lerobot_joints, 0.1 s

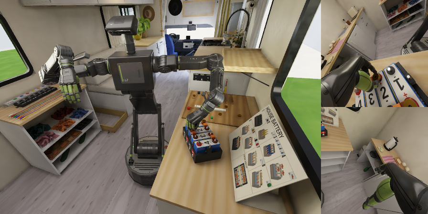R joints 86 63 -46 129 -92 95 -139, 380 -210 382, 0 -1 -100, 92 39 0, 96, tips 15 -12 123, 21 106 124, 4 106 125, -13 107 122, -28 104 102. L joints -41 94 22 101 128 -59 -81, 358 386 134, 1 0 -100, -23 97 -1, 10, tips 13 -30 125, 16 -64 126, 6 -45 69, -10 -42 61, -21 -41 56. Torso joints 458. Base. Camera 1005 282 726, -82 -10 -56, -7 100 -7
{"right_j1.pos": 85.8, "right_j2.pos": 62.6, "right_j3.pos": -46.4, "right_j4.pos": 129.0, "right_j5.pos": -91.8, "right_j6.pos": 95.0, "right_j7.pos": -139.2, "right_grip.pos": 100, "right_thumb_x.pos": 15.0, "right_thumb_y.pos": -12.1, "right_thumb_z.pos": 123.1, "right_index_x.pos": 21.1, "right_index_y.pos": 105.7, "right_index_z.pos": 124.2, "right_middle_x.pos": 4.0, "right_middle_y.pos": 106.3, "right_middle_z.pos": 125.3, "right_ring_x.pos": -12.5, "right_ring_y.pos": 106.7, "right_ring_z.pos": 121.6, "right_little_x.pos": -28.1, "right_little_y.pos": 104.4, "right_little_z.pos": 102.2, "left_j1.pos": -41.0, "left_j2.pos": 93.6, "left_j3.pos": 22.4, "left_j4.pos": 101.1, "left_j5.pos": 128.2, "left_j6.pos": -58.8, "left_j7.pos": -80.8, "left_grip.pos": 10, "left_thumb_x.pos": 12.8, "left_thumb_y.pos": -29.6, "left_thumb_z.pos": 124.6, "left_index_x.pos": 16.3, "left_index_y.pos": -63.5, "left_index_z.pos": 125.9, "left_middle_x.pos": 6.4, "left_middle_y.pos": -44.6, "left_middle_z.pos": 69.4, "left_ring_x.pos": -9.6, "left_ring_y.pos": -41.9, "left_ring_z.pos": 61.2, "left_little_x.pos": -21.4, "left_little_y.pos": -40.5, "left_little_z.pos": 55.5, "t1.pos": 457.9, "forward.pos": 0.0, "left.pos": 0.0, "turn_left.pos": 0.0}

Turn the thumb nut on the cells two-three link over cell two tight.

{"right_j1.pos": 85.8, "right_j2.pos": 62.5, "right_j3.pos": -46.5, "right_j4.pos": 129.0, "right_j5.pos": -91.8, "right_j6.pos": 95.0, "right_j7.pos": -139.2, "right_grip.pos": 100, "right_thumb_x.pos": 14.9, "right_thumb_y.pos": -12.0, "right_thumb_z.pos": 123.1, "right_index_x.pos": 21.1, "right_index_y.pos": 105.6, "right_index_z.pos": 124.2, "right_middle_x.pos": 3.9, "right_middle_y.pos": 106.3, "right_middle_z.pos": 125.3, "right_ring_x.pos": -12.6, "right_ring_y.pos": 106.7, "right_ring_z.pos": 121.6, "right_little_x.pos": -28.2, "right_little_y.pos": 104.3, "right_little_z.pos": 102.2, "left_j1.pos": -41.1, "left_j2.pos": 93.7, "left_j3.pos": 22.3, "left_j4.pos": 101.0, "left_j5.pos": 128.3, "left_j6.pos": -58.6, "left_j7.pos": -80.9, "left_grip.pos": 0, "left_thumb_x.pos": 11.3, "left_thumb_y.pos": -45.1, "left_thumb_z.pos": 120.5, "left_index_x.pos": 19.3, "left_index_y.pos": -48.6, "left_index_z.pos": 120.9, "left_middle_x.pos": 6.3, "left_middle_y.pos": -44.7, "left_middle_z.pos": 68.9, "left_ring_x.pos": -9.6, "left_ring_y.pos": -41.9, "left_ring_z.pos": 60.8, "left_little_x.pos": -20.8, "left_little_y.pos": -40.6, "left_little_z.pos": 54.9, "t1.pos": 457.9, "forward.pos": -0.1, "left.pos": 0.1, "turn_left.pos": 0.0}
